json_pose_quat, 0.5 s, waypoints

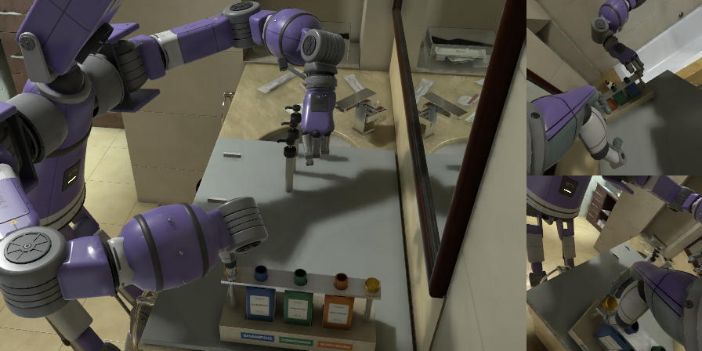R 469 -64 182, 0 0 -100, -53 85 0, 34, tips 15 23 124, 24 71 125, 6 71 125, -10 40 66. L 519 204 277, 0 1 -100, -35 94 1, 32, tips 16 -15 109, 16 -79 109, 6 -44 74, -10 -40 66. Base. Camera 826 -669 921, -34 72 -60, 90 43 0
{"right": {"position": [0.469, -0.064, 0.182], "rotation": [0.001, 0.277, -0.961, 0.001], "gripper": 0.034, "thumb": [0.015, 0.023, 0.124], "index": [0.024, 0.071, 0.125], "middle": [0.006, 0.071, 0.125], "ring": [-0.010, 0.040, 0.066]}, "left": {"position": [0.519, 0.204, 0.277], "rotation": [0.001, 0.176, -0.984, -0.003], "gripper": 0.032, "thumb": [0.016, -0.015, 0.109], "index": [0.016, -0.079, 0.109], "middle": [0.006, -0.044, 0.074], "ring": [-0.010, -0.040, 0.066]}, "base": [0.000, 0.000, 0.000]}

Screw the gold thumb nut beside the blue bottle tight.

{"right": {"position": [0.469, -0.063, 0.179], "rotation": [0.001, 0.276, -0.961, 0.002], "gripper": 0.020, "thumb": [0.015, 0.028, 0.124], "index": [0.024, 0.063, 0.125], "middle": [0.006, 0.062, 0.125], "ring": [-0.010, 0.041, 0.065]}, "left": {"index": [0.015, -0.079, 0.109], "ring": [-0.010, -0.040, 0.065]}}
